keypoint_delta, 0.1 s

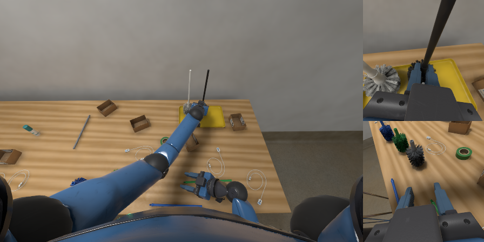R 20 692 156, -78 55 30, 36 0 93, 46. L 132 702 616, 28 55 79, 94 0 -33, 15. Base. Head 0 55. Camera 1641, 0 82 57, 100 0 0

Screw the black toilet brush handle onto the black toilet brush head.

R500500500500500500500500500 L500500500523500492476500508 B500500500 E499500
